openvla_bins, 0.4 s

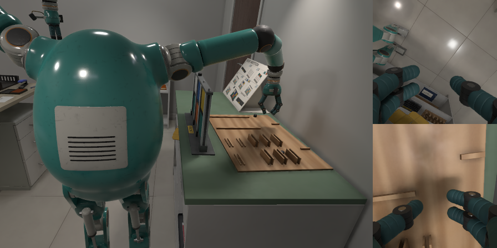R 426 -66 1165, 0 92 39, 100 -3 6, 28, tips 0 -23 145, 12 22 147, -12 22 147. L -593 -355 1027, -7 91 40, -58 -36 73, 35, tips 0 27 145, 12 -26 147, -12 -26 147. Base. Camera 482, 6 -91 -40

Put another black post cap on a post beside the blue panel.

128 128 128 128 128 128 56 128 128 128 128 128 128 128 128 128 128 128 128 128 128 128 72 128 128 128 128 128 128 128 128 128 186 123 128
